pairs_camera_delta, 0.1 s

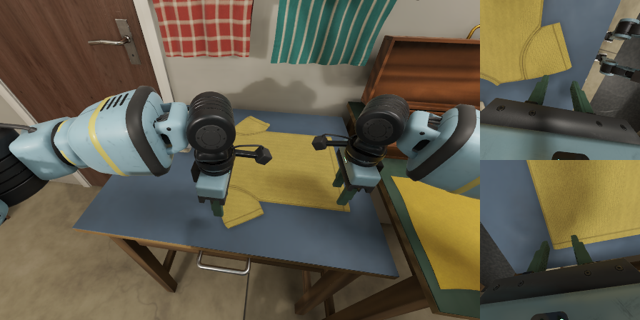R 246 77 501, 0 70 71, 13 -70 70, 43. L -42 91 451, 0 70 71, -13 71 -70, 43. Base. Head 3 46. Camera 1242, 0 -70 -72

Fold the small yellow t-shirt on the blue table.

R: position x=-2 y=+2 z=-2 | L: position x=-2 y=+2 z=-2 | base forward=+3 left=-1 turn_left=-0.1
